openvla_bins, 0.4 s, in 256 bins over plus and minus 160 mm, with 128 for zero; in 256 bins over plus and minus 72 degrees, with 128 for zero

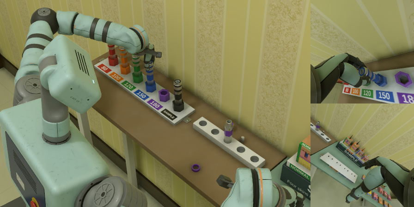R 252 235 1072, 5 74 68, 82 -41 39, 81, tips 13 -10 103, 18 89 104, 3 90 105. L -22 -134 1801, 5 74 67, -23 66 -71, 20, tips 13 -24 104, 20 -57 105, 6 -56 104. Base. Camera 1237, -5 -74 -67

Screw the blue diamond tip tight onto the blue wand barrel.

128 128 128 128 128 128 255 128 128 128 128 128 128 128 128 128 127 128 128 131 184 179 14 128 127 128 128 129 128 128 128 128 128 128 128
